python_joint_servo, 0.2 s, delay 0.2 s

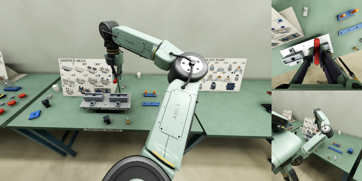R joints 35 117 -78 88 -63 102 79, 716 127 231, 0 -1 -100, -35 -94 1, 15. Torso joints 620. Base. Head 1 41. Camera 240 2 538, 76 2 -65, 2 -100 0
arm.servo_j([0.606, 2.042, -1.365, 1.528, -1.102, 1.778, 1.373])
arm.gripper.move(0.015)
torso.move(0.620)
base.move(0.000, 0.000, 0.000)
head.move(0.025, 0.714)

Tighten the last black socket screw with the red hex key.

arm.servo_j([0.610, 2.046, -1.368, 1.526, -1.094, 1.770, 2.232])
arm.gripper.move(0.000)
